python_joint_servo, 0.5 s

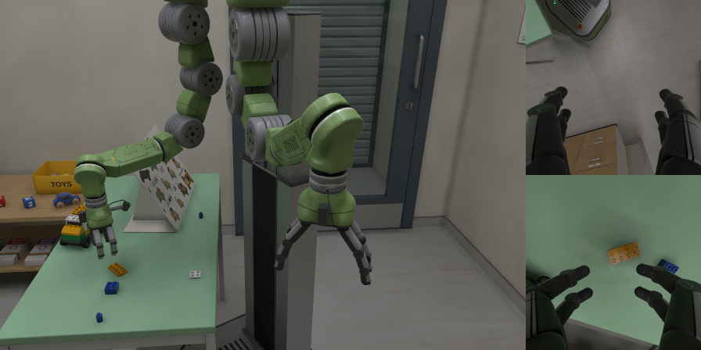R joints -8 -16 29 74 146 106 68, 403 -154 795, -1 -1 -100, 6 100 -1, 63, tips 18 -39 140, 18 39 140, -18 39 140, -18 -39 140. L joints 75 -28 85 61 73 -163 -51, 179 555 1066, 0 0 -100, -65 76 0, 126, tips 18 74 147, 18 -74 147, -18 -74 147, -18 74 147. Torso joints 830. Base. Camera 611 1027 1507, -50 -77 -40, -84 55 0
right.servo_j([-0.138, -0.286, 0.508, 1.296, 2.549, 1.848, 1.187])
right.gripper.move(0.063)
right.move_thumb(0.018, -0.039, 0.140)
right.move_index(0.018, 0.039, 0.140)
right.move_middle(-0.018, 0.039, 0.140)
right.move_ring(-0.018, -0.039, 0.140)
left.servo_j([1.302, -0.484, 1.481, 1.063, 1.273, -2.839, -0.887])
left.gripper.move(0.126)
left.move_thumb(0.018, 0.074, 0.147)
left.move_index(0.018, -0.074, 0.147)
left.move_middle(-0.018, -0.074, 0.147)
left.move_ring(-0.018, 0.074, 0.147)
torso.move(0.830)
base.move(0.000, 0.000, 0.000)

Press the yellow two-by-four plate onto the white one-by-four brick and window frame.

right.servo_j([-0.222, -0.266, 0.476, 1.255, 2.587, 1.769, 1.029])
right.move_ring(-0.018, -0.039, 0.141)
